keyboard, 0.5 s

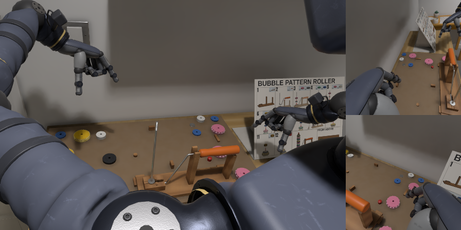R 349 482 610, -42 89 -18, -39 0 92, 72, tips 15 -12 123, 15 105 124, 6 44 75, -10 40 66, -21 39 60. L -165 367 625, 33 89 -31, -67 -1 -74, 72, tips 15 12 123, 15 -106 124, 6 -44 75, -10 -40 66, -22 -39 60. Base. Camera 670, 7 58 81, 99 -11 0

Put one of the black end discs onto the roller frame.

R> x1 L> d2 f81 w6 q1 x32 thumb 0 -20 -6 index 0 21 -8
